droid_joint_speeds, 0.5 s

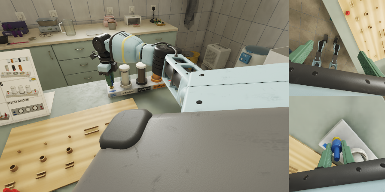R joints 96 65 -68 59 81 -92 -14, 514 -612 70, -1 1 -100, 11 -99 -1, 23. L joints 126 3 -67 84 -80 114 -94, 431 -34 317, 0 0 -100, 0 -100 0, 110. Torso joints 431. Base. Head -70 40. Camera 130 -80 501, 26 -72 -64, -94 -34 0

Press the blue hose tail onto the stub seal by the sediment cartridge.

[-0.06, -0.02, 0.00, -0.03, 0.00, 0.06, -0.01, 0.89, 0.00, 0.00, 0.00, -0.01, 0.00, 0.00, 0.00, 0.00, 0.000, 0.000, 0.000, 0.000, 0.00, 0.00]
